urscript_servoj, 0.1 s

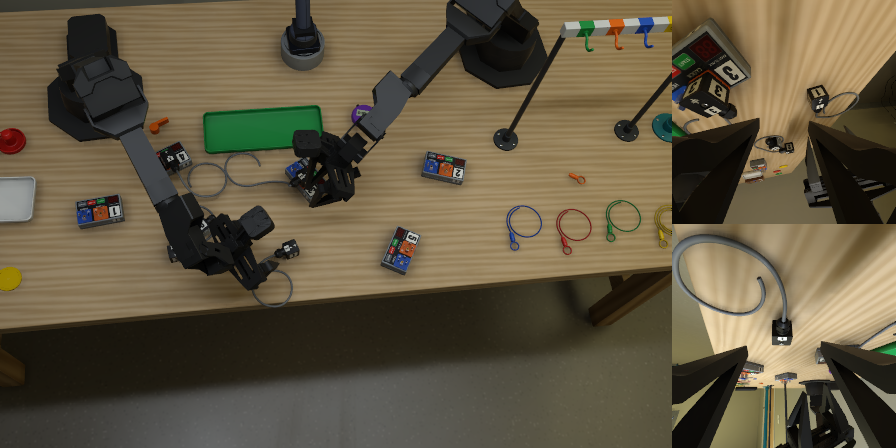R joints 21 40 69 44 76 -104, 499 -158 70, -24 62 -74, -93 -36 -1, 66. L joints 53 36 69 15 42 -49, 406 -56 96, 19 -56 -81, 97 0 23, 44. Camera 1023 -213 1412, -38 14 -92, 19 98 7
servoj([0.3612, 0.6962, 1.2097, 0.7598, 1.3253, -1.8147]) # right
rq_move(0) # right
servoj([0.9309, 0.6267, 1.1964, 0.2699, 0.7325, -0.8613]) # left
rq_move(84) # left

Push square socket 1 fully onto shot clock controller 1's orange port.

servoj([0.2673, 0.6627, 1.2622, 0.7392, 1.3708, -1.8812]) # right
servoj([0.8887, 0.7088, 1.1368, 0.4271, 0.6047, -0.7831]) # left
